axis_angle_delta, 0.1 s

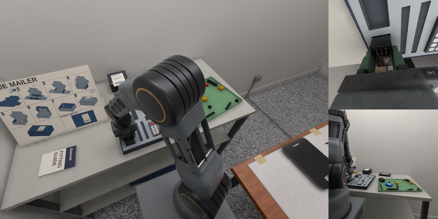R 397 172 68, 0 0 -100, 2 -100 0, 43. Base. Head -21 50. Camera 12 139 672, 60 -23 -77, -36 -93 0

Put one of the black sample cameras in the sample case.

position: 0.0 0.0 -0.5; rotation: 0.51 -0.86 -0.01 0.1; gripper: 3.3
base: 0.0 0.0 0.0
